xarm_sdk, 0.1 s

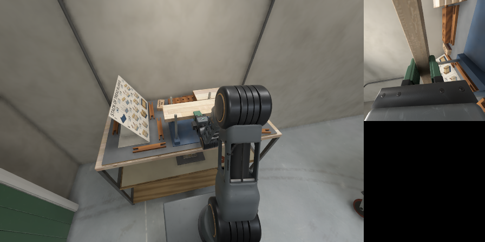R 544 -43 205, 100 1 -6, -6 0 -100, 24. Base. Head -12 46. Camera 20 150 727, 68 -14 -72, -20 -98 0
arm.set_servo_cartesian([543.8, -43.1, 205.1, -93.5, -0.1, -89.4])
arm.set_gripper_position(216)
base.move(0.0, 0.0, 0.0)
head.move(-11.6, 45.7)

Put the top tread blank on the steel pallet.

arm.set_servo_cartesian([543.8, -43.1, 158.9, -93.0, -0.2, -89.4])
arm.set_gripper_position(0)
base.move(-0.1, 0.0, 0.0)
head.move(-11.7, 45.7)
